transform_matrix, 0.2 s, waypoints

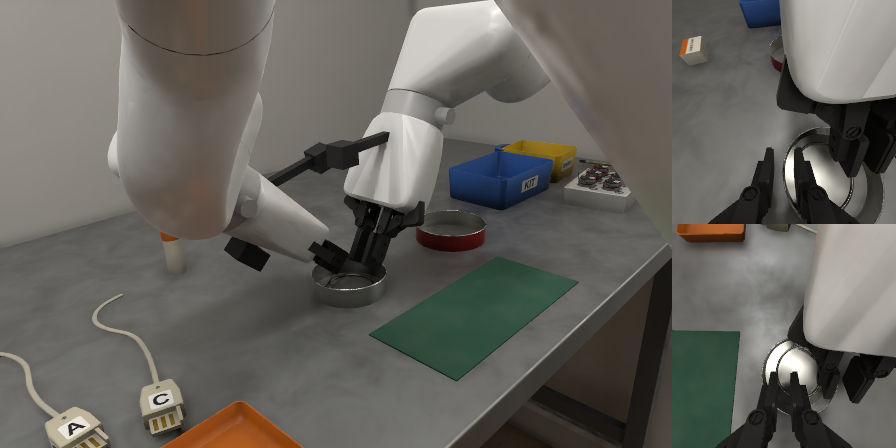R 548 -94 60, 4 50 -87, 100 -9 0, 13. L 613 -79 38, -11 -74 -66, -98 21 -7, 20. Camera 198 350 311, 63 -69 -37, -75 -66 -5
right matrix: 0.076 0.996 0.043 0.548 0.862 -0.087 0.499 -0.094 0.501 -0.001 -0.865 0.060; gripper: 0.013
left matrix: -0.186 -0.976 -0.111 0.613 -0.642 0.206 -0.739 -0.079 0.744 -0.066 -0.665 0.038; gripper: 0.020

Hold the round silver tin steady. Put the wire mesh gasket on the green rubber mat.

left matrix: -0.186 -0.976 -0.111 0.612 -0.642 0.206 -0.739 -0.079 0.744 -0.066 -0.665 0.038
